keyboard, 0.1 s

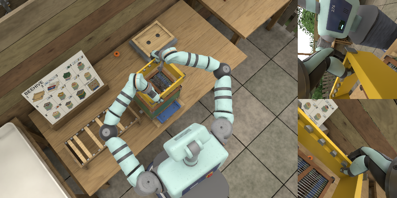R 26 1373 723, 0 100 0, -68 0 74, 13, tips 13 27 104, 18 52 106, 3 52 105. L 40 1373 496, 31 91 29, -68 0 74, 13, tips 13 -27 104, 19 -52 105, 4 -52 105. Base. Camera 1740, -1 94 34, 100 1 0

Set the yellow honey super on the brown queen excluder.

R> f10 w1 x13 L> f10 w1 x13
